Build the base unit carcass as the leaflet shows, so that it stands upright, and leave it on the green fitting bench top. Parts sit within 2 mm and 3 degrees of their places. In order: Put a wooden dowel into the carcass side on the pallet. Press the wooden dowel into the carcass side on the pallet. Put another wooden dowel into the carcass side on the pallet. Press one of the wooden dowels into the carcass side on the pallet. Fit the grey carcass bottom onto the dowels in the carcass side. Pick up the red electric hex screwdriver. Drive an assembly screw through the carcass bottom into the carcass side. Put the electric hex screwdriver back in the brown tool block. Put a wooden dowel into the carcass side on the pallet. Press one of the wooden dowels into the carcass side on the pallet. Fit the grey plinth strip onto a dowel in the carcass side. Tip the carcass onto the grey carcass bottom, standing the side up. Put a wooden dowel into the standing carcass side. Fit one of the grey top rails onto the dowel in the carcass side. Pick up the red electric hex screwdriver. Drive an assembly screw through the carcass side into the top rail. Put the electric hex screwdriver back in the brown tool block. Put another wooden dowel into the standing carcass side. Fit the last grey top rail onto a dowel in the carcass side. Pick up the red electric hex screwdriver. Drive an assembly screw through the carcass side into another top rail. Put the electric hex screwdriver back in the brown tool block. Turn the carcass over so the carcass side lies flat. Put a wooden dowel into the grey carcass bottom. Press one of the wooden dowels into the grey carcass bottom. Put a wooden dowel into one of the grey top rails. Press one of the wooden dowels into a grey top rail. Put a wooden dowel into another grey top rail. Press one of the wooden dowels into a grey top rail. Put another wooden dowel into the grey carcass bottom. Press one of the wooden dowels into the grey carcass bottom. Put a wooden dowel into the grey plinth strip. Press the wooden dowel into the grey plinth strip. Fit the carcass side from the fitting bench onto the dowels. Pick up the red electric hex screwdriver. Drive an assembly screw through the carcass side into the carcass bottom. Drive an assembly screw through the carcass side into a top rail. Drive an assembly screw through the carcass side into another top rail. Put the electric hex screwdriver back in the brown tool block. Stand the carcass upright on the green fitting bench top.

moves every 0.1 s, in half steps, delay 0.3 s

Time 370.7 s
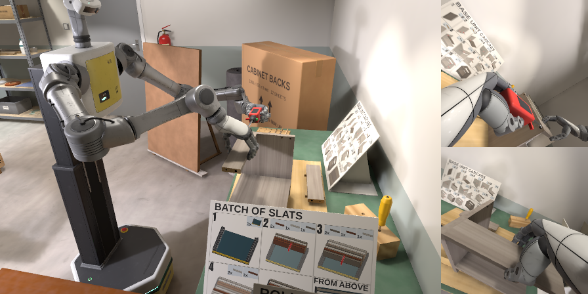C527 R511618484505598520596501472053t513517634i525586635m507586635r489586631e402584446 L534621574471492405404500530035t514475634i525424636m508423635r489431631e445625669

Rt504554478 L496492500504498500500t501450477r500499500
Rt504554478 L496490500505498498500t501450476
Rt504554478 L496490500t501450476r500497501
Rt504554478 L496490500504500500500t501450476r500501500
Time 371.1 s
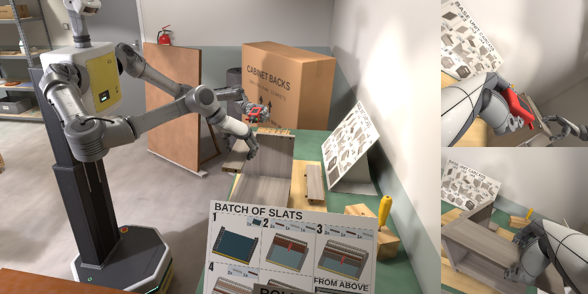C527 R511618484505598520596500472053t513517634i525586635m507586635r489586631e402584446 L534620574471493405404500529035t514475634i525424636m507423635r489435630e445625670

Rt504554478 L496492500504500500500t501450477r500502499
Rt504554478 Lt501450477r500502500
Rt504554478 Lt501450476r500499500
Rt504554478 Lt501450476r500499500
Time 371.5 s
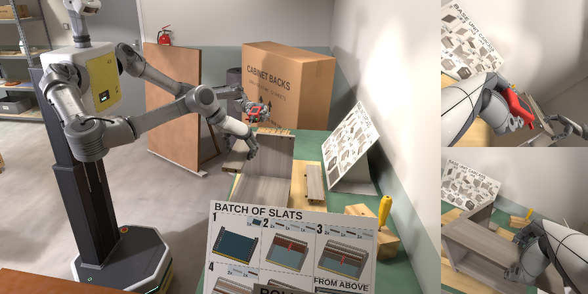C527 R511618484505598520596500472053t513517634i525586635m507586635r489586631e402584446 L534619573471497404404500529035t514475634i525424636m507423635r489433630e446623672

Rt503554478 Lt501450476r500497501
Rt503554478 L496496499t501450477r500501500
Rt503554478 L495496496t501450477r500502500
Rt503554478 L494496493t501450476r500501499
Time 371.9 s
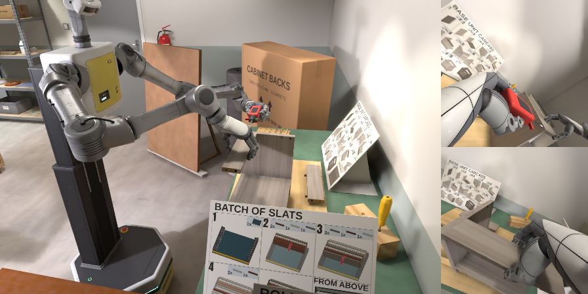C527 R511618484505598520596500472053t513517634i525586635m507586635r489586631e402584446 L533619573471498404404500529035t514475634i525424636m507423635r489433630e446623672

Rt503554478 L495496492t501450476r500498501
Rt503554478 L494496493t501450476r500497501
R498498506t503554478 L495496496t501450477r500501500
R499496508501500503500t503554478 L495496496t501450477r500500499
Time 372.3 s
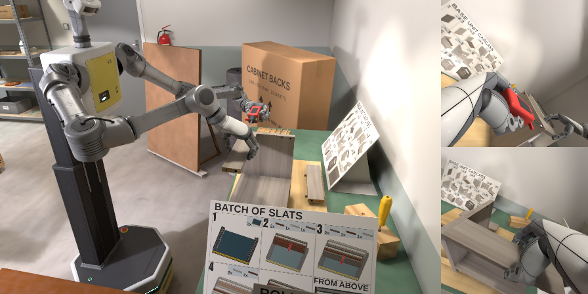C527 R511618484505598520596500472053t513517634i525586635m507586635r489586631e402584446 L533619572471498404404500529035t514475634i525424636m507423635r488433630e446623671

R499496508t503554478 L494496493t501450477
R500498511t503554478 L495496492t501450477r501500500
R499496513t503554477 L492496488t501450477m499519493r500505499
R499496513t503555477m500481495 Lt501450477
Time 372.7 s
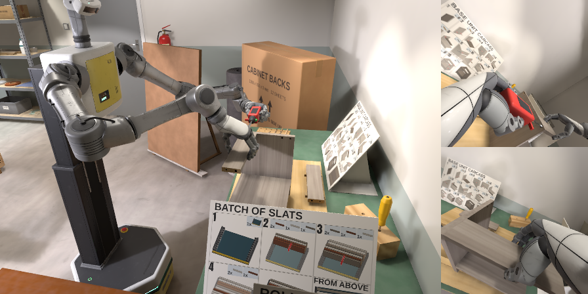C527 R511618484504598520596502472053t513516634i525586635m507586635r489586631e403583446 L533619571471498404404500529035t514475634i525424636m507423634r488433630e446623671

Rt503554477 L491496486t501450477r500501500
R499496513502500501500t503554478 Lt501450476i497531488r500493502
Rt503554478 Lt501450476r500492502
R499496513501498503500t503554478 Lt501450476r500495501
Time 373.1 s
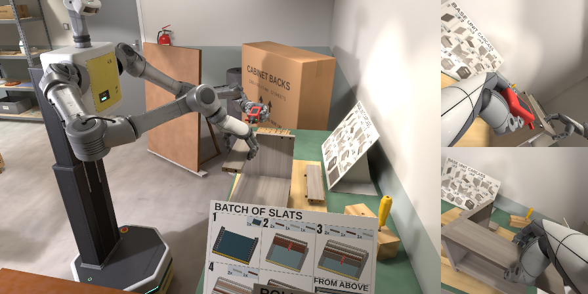C527 R512618484504598520596501471053t513516634i525585635m507586635r489586631e403583447 L533619571472498404404499528035t514475634i525424636m507423634r489436630e446623671

Rt503555477 L490496487t500451477r500505498
Rt503555477 Lt500451477r500509497
R499496513504500501500t503555477 L492496488t500450477r500507498
Rt503554477 L492494488t500450476i498532488r500500501
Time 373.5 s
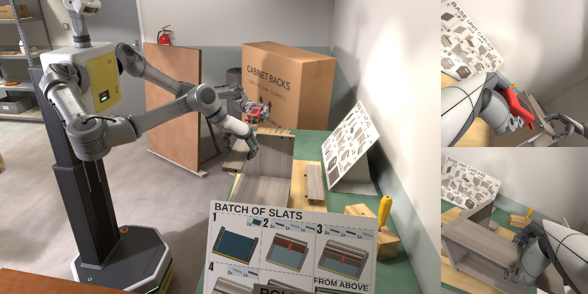C527 R512618485503598520596502471053t513516634i525585635m507586635r489586631e403583447 L533619570471498404404499529035t514475634i524424636m506423634r489431631e446623671

Rt503555477 Lt500450476r500493502
Rt503555477 Lt500450476r500492502
R499496513501498503500t502555477 Lt500450477i497531489r500496501
Rt502555477 Lt500450477r500506498
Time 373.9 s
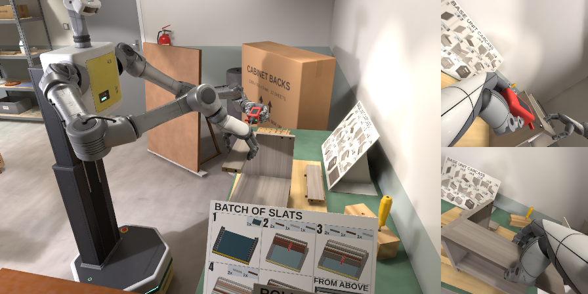C527 R512618485503598521596503471053t513516634i525585635m507586635r489586631e403583447 L533619570471498404404498529035t514475634i525424636m507423634r488434630e446623671

Rt502555477 Lt500450477
Rt502555477 L492496493t500450477
Rt502555477 Lt500450477r500498501
Rt502555477 Lt500450477r500495502
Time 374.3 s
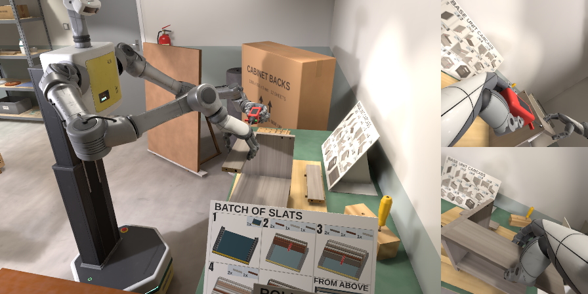C527 R512618485503598520596503471053t513516634i525585635m507586635r489586631e403583447 L533619570471498404404498529035t514475634i526424636m507423634r488435630e446623671

Rt502555477 Lt500450477r500495502
Rt502555477 Lt500450477
Rt502555477 Lt500450477r500501500
Rt502555477 Lt500450477
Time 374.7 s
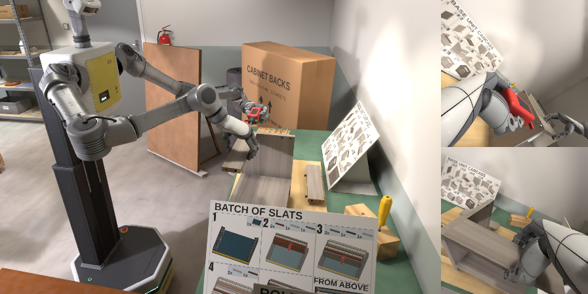C527 R512618485503598520596503471053t513516634i525585635m507586635r489586631e403583447 L533619569471498404404498529035t514475634i526424636m507423634r488432631e446623671

Rt502555477r500492500 L492494493t500450477r500501499
Rt502555477 L493494491t500450477r500498500
Rt502555477 L491494490t500450477r500498500
Rt502555477 L491496490t500450477r500503499
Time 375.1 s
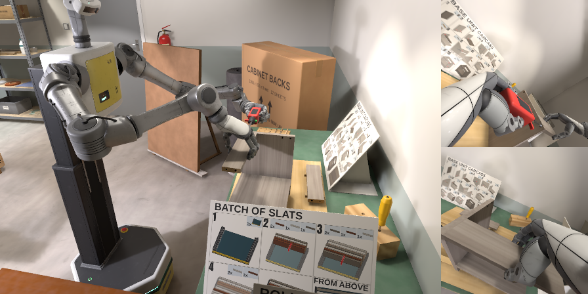C527 R512618485503598520596503471053t513516634i525585635m507586635r489586631e404583447 L533619569471498404404498529035t514475634i526424636m507423634r488433631e446623671

Rt502555477 Lt500450477r500506498
Rt502555477 L494494489t500450477
R498496510502498501500t502555477 Lt500450476r500499500
Rt502555477 L491494490t500450476r500495502
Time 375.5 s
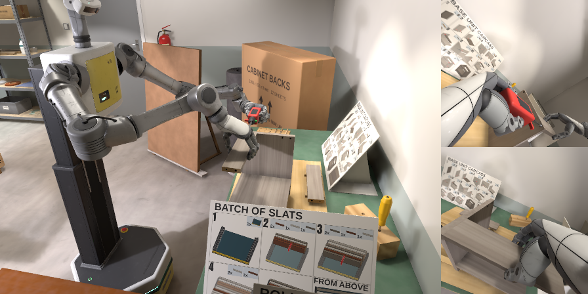C527 R512618485503598520596503471053t513516634i525585635m507586635r489586632e403583447 L533619569472498404404498529035t514475634i526424636m507423634r488434630e446623671

Rt502555477 Lt500450476
Rt502555477 Lt500451477r501500500
Rt501555477 Lt500451477
Rt501555477 L493494491498500495500t500451477r500502499
